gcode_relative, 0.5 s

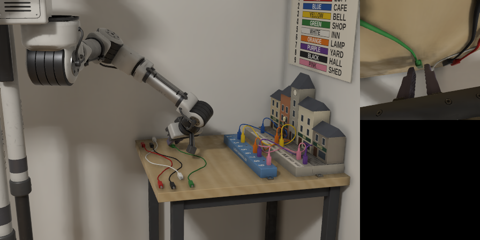R 602 408 25, -25 75 -61, -95 -32 -1, 19. Base. Camera 318 -1146 517, 19 95 -25, 98 -19 0

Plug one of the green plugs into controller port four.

G91 G1 X-0.5 Y-0.5 Z-7.7 A0.0 B0.0 C0.0 S0.0
